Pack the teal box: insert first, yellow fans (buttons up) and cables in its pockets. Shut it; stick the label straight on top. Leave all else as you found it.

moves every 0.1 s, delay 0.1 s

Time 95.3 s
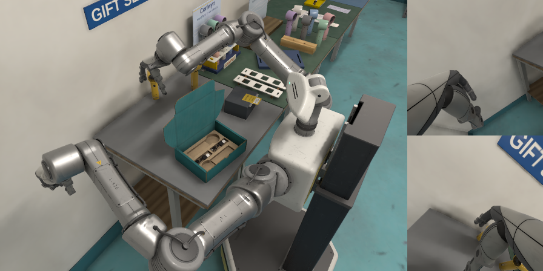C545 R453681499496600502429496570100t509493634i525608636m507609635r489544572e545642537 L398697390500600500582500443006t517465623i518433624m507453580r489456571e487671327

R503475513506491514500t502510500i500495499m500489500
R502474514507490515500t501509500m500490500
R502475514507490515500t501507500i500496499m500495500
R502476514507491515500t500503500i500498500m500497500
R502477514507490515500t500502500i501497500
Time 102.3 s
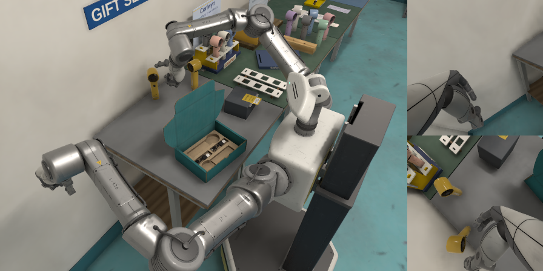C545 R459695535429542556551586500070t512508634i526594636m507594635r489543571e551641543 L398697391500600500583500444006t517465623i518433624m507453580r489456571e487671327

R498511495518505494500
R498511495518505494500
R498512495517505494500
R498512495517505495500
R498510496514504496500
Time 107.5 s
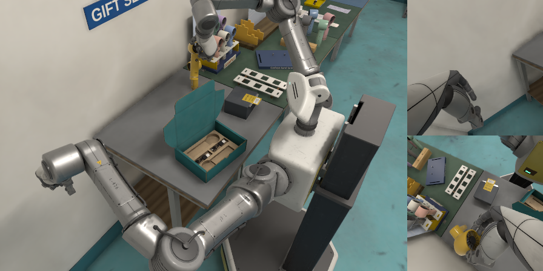C545 R500665537450560563561576477044t514521634i526581636m507580635r488546560e579626549 L398697391500600500582500443006t517465623i518433624m507453580r489456571e487671327

R543475471487504499500t501525494e528485496
R543477470487505499500t501525494e527487495
R542479467486506499500t501525494e523492498
R541482465485506499500t501525494e520496500
R538488463484507499500t501525494e518498502
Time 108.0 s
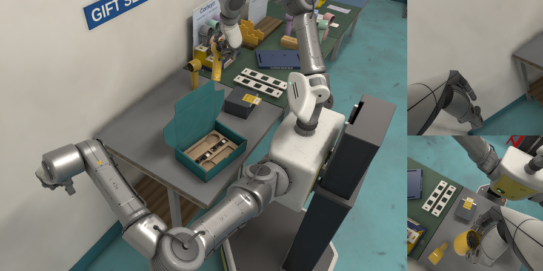C545 R520654522455572552560568457044t514521634i526581636m507580635r488546560e592621548 L398697390500600500583500444006t517465623i518433624m507453580r489456571e487671327

R533496462483508500500t501525494e516500505
R525505462482509501500t501525494
R518513464482510502500t501525494
R509522467483511502500t501525494e502511514
R502528470483511503500t501525494e499513515
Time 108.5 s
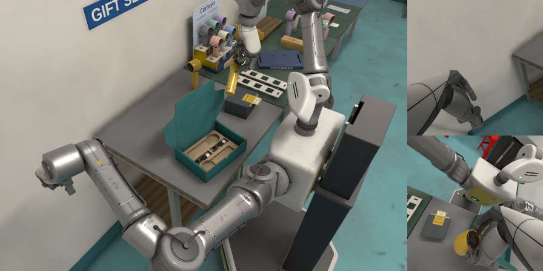C545 R534657501460584535549553431044t514521634i526581636m507580635r488546560e600621551 L398697391500600500582500443006t517465623i518433624m507453580r489456571e487671327

R496535472483512503500t501525494e498513514
R491539474483512504500t501525494e496512514
R486544476484512504500t501525494e492513513
R483546478485512504500t501525494
R480547480486512504500t501525494
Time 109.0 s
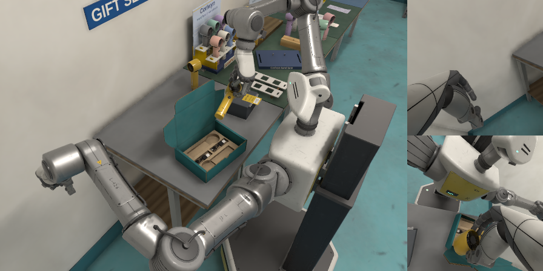C545 R528680485461590519526531409044t514521634i526581636m507580635r488546560e598628558 L398697391500600500583500444006t517465623i518433624m507453580r489456571e487671327

R478548482487512505500t501525494
R477548483487511505500t501525494
R478546484488510504500t501525494
R482538487490509503500t501525494
R487528491493506503500t501525494
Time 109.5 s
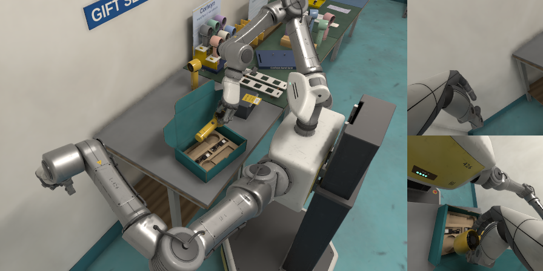C545 R517703477458590510507514401044t514521634i526581636m507580635r488546560e588633560 L398697391500600500583500443006t517465623i518433624m507453580r489456571e487671327

R494515495496503502500t501525494
Rt501525494
Rt501525494
Rt501525494
R500500501t501525494
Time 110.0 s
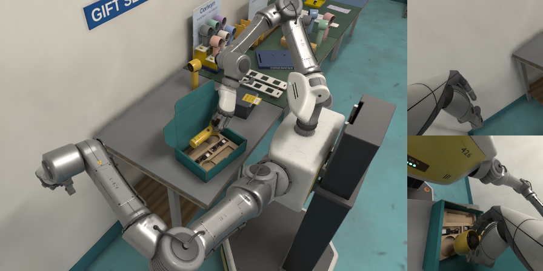C545 R514708475457590507503510401044t514521634i526581636m507580635r488546560e583635560 L398697391500600500582500443006t517465623i518433624m507453580r489456571e487671327

R498503504499501499500t501525494
R496508506498503497500t501525494
R496514506498503497500t501525494
R497519505499502498500t501525494
R500520502t501525494
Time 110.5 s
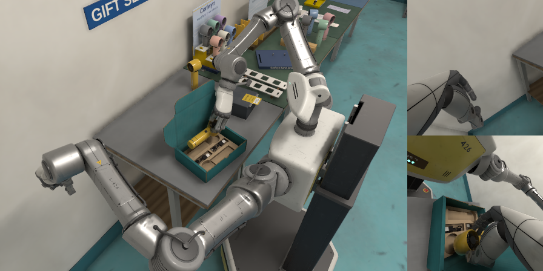C545 R512713477461592507500507400044t514521634i526581636m507580635r488546560e581638562 L398697391500600500583500444006t517465623i518433624m507453580r489456571e487671327

R501518500t501525494
R502513500t501525494
R502509501t501525494
Rt501525494
Rt501525494
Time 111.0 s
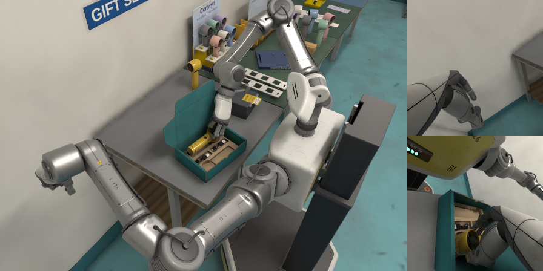C545 R512721478461592507500507400044t514521634i526581636m507580635r488546560e577640562 L398697391500600500583500443006t517465623i518433624m507453580r489456571e487671327

Rt501525494
Rt501525494
R501499500t501525494
R501500500t501525494
R501501500t501525494
R501502500t501525494m499488496
R502502500t501525494
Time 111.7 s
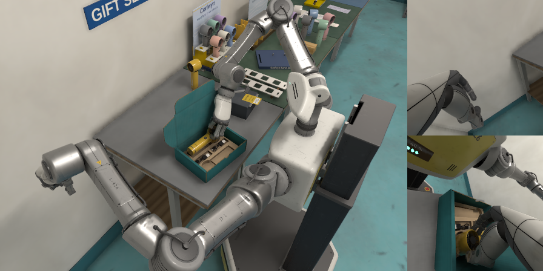C545 R512722478461592507500508400044t514521634i526581636m507580635r488546560e577640562 L398697391500600500583500443006t517465623i518433624m507453580r489456571e487671327

R502502500t501525494
R502503500t501525494
R501504500t501525494
R501504501t501525494
R501499501t500525494
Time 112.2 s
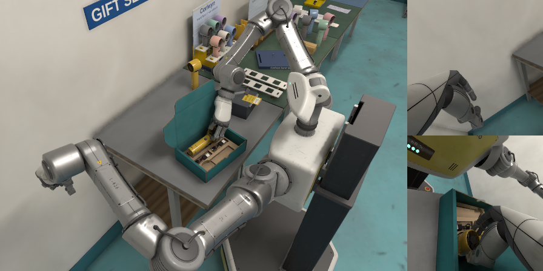C545 R512723477461592507500508400044t514521634i526581636m506580635r488546560e576640562 L398697390500600500583500443006t517465623i518433624m507453580r489456571e487671327

Rt500525494
Rt500525494
Rt500525494
Rt500525494
Rt500525494
Rt500525494
R501501500t500525494
R501502500t500525494
